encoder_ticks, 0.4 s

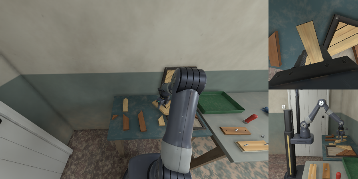R joints 14 44 84 0 52 -46, 524 -114 82, 0 0 -100, 52 -85 0, 49. Torso joints 500. Base. Camera 26 149 733, 75 -3 -66, -4 -100 0
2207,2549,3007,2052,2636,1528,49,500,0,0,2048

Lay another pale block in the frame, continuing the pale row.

2332,2551,3007,2048,2636,1990,37,500,0,0,2048
